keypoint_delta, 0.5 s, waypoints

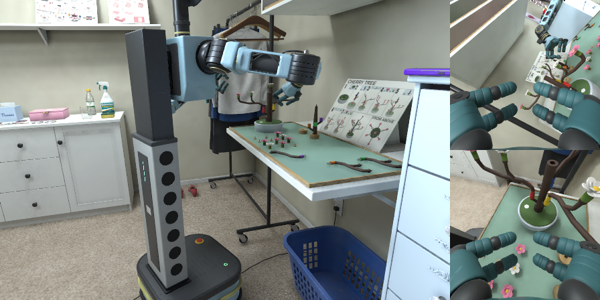R 258 177 1334, -36 71 61, 85 -3 53, 20, tips 19 -18 109, 19 18 109, -19 19 109, -19 -19 109. L 15 72 1578, 87 -17 -47, -6 89 -45, 20, tips 19 18 109, 19 -18 109, -19 -18 109, -19 19 109. Base. Camera 1168, -1 29 96, 100 3 0

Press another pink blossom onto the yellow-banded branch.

R488609499496499501505501503t500500500i500500500m500500500r500501500 L500500500500504498501496502i500499500m500500500r500500500 B500500500
